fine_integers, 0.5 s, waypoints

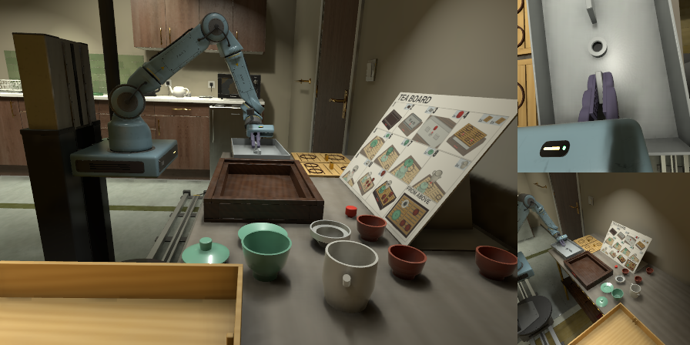R 517 7 873, 6 -76 -65, -100 -8 1, 7. Base. Camera 486 -1133 1098, 4 96 -28, 100 -3 3
51739,738,87300,17848,-16389,8192,729,0,0,0

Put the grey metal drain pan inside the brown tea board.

51739,738,94900,17790,-16298,8342,0,0,1,0
